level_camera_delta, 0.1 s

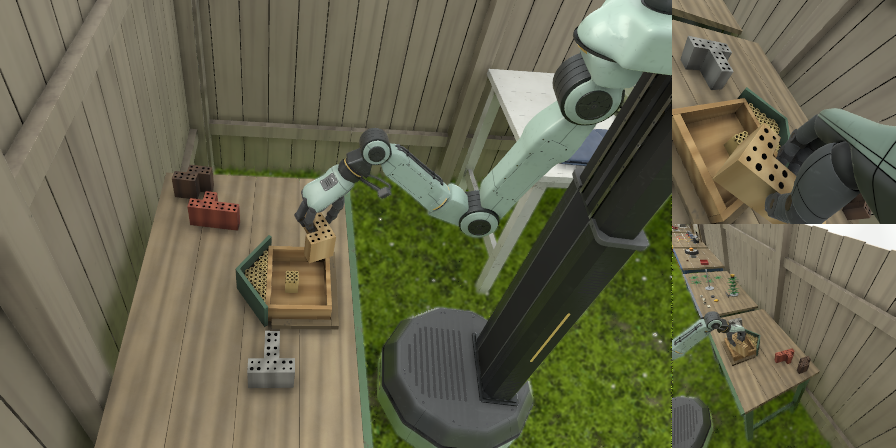R 58 994 915, -6 99 13, -89 1 -45, 29, tips 20 31 148, 30 79 150, 8 79 149, -14 52 68. Base. Camera 1174, 8 73 67, 99 -10 0

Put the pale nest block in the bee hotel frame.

R506499451499520501485t503532489i498483495m500484494r500500500
